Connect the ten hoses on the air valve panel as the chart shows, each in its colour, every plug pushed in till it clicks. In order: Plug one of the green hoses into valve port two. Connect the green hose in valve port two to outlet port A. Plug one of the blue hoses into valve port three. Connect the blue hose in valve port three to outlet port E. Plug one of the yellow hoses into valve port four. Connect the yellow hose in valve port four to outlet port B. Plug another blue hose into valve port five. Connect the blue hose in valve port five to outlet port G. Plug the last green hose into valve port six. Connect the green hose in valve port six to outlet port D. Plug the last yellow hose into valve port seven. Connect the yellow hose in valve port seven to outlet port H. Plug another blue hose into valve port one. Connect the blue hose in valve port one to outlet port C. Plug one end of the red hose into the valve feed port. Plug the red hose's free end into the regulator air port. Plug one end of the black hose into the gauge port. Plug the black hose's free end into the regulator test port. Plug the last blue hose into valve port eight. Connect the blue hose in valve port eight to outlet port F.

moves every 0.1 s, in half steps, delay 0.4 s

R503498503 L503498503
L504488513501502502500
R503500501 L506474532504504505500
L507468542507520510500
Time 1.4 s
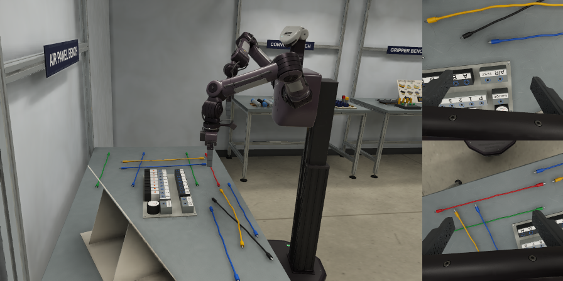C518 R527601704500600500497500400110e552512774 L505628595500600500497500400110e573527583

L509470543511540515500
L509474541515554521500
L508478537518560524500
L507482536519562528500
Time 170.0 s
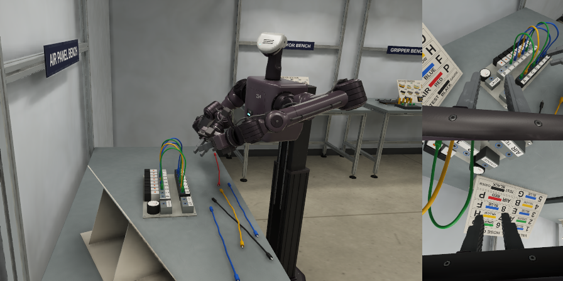C518 R492624610450554432586525456024e490618721 L497599551431547555562499578033e618544544

R496470493517454547500
R491474499517456549509
R484476503518458551500
R478480509518460551500
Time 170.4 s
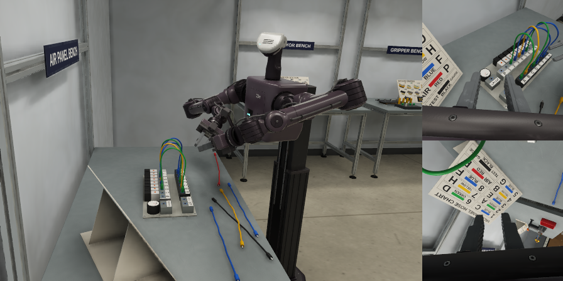C518 R493616605461547421581558495024e481599728 L497599551431547555562499578033e618544544

R473484515518460551500
R468484518519462553500
R462484525521462554500
R457486530521462554500
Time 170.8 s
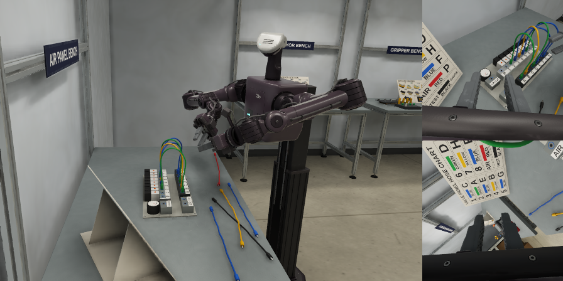C518 R489611605470546416550582527024e479590734 L497599551431547555562499578033e618544544

R449486539521464554500e513464542
R444484547521464554500e518464543
R438484557521464554500e523472547
R434482565521464554500e527474552
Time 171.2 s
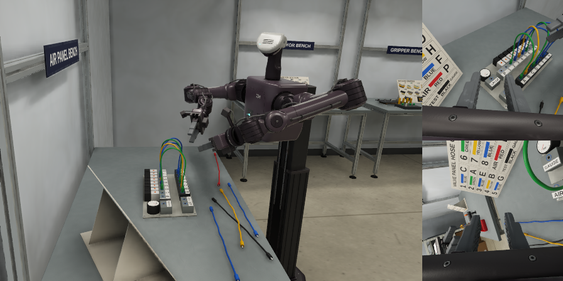C518 R481608610476548416502587549033e481583743 L497599551431547555562499578033e618544544

R432482576521464552500
R432480582517466549500
R436480589516468545500
R441482594515470541500
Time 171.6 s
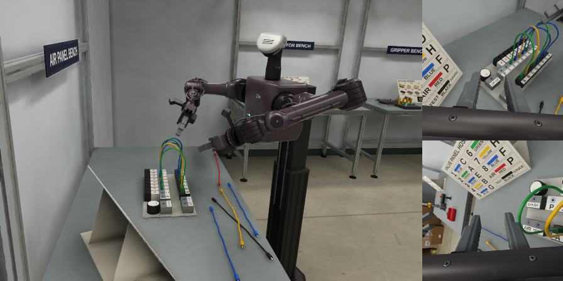C518 R467605622478552418454569556033e486576754 L497599551431547555562499578033e618544544

R446484596511472536500
R453486598508474533500
R461488602506474532500
R468490606503476530500
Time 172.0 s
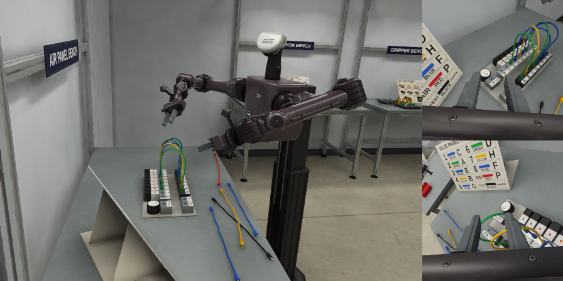C518 R452600641480556419421540547033e495572766 L497599551431547555562499578033e618544544

R477494608500478527500
R485496605497480524500
R493500597495482518500
R499506584494484514500
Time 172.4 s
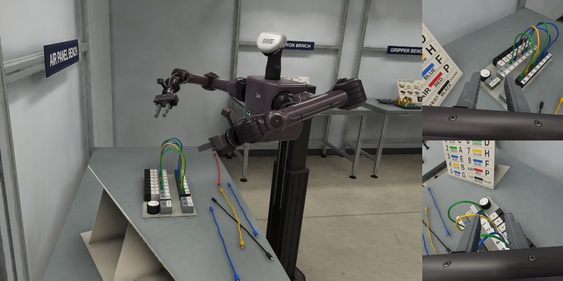C518 R443598664482555418407516531033e507571776 L497599551431547555562499578033e618544544

R505508561495488510500
R506506540495492506500
R504504520
hold
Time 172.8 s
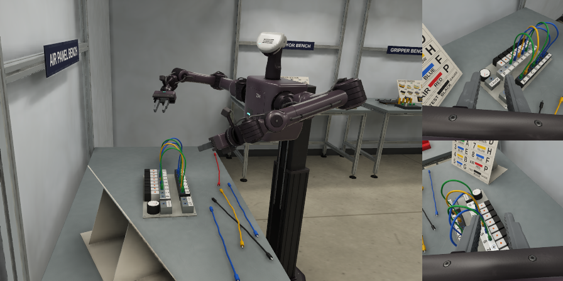C518 R440598685486549414402503518033e519570782 L497599551431547555562500578033e618544544

hold
hold
hold
hold
